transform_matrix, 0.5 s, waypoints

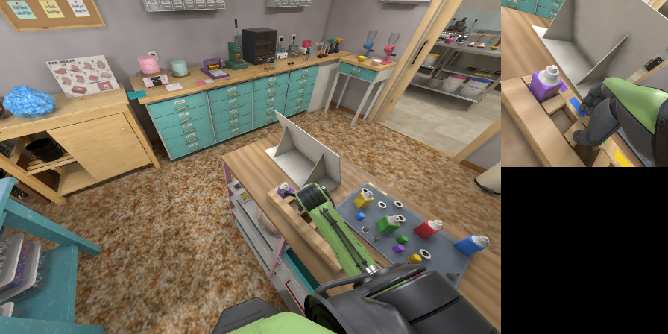R 419 -343 77, 0 0 -100, 66 -75 0, 36, tips 15 21 124, 24 72 125, 6 72 125, -10 40 66. Base. Head -17 46. Camera 127 -24 682, 66 -21 -72, -30 -95 0
matrix: 0.753 0.658 0.003 0.419 0.658 -0.753 0.001 -0.343 0.003 0.001 -1.000 0.077; gripper: 0.036; thumb: 0.015 0.021 0.124; index: 0.024 0.072 0.125; middle: 0.006 0.072 0.125; ring: -0.010 0.040 0.066
base: 0.000 0.000 0.000
head: -0.301 0.801

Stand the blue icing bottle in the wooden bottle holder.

matrix: 0.753 0.658 0.003 0.418 0.658 -0.753 0.000 -0.343 0.002 0.002 -1.000 0.077; gripper: 0.037; index: 0.024 0.073 0.125
base: 0.000 0.000 -0.099
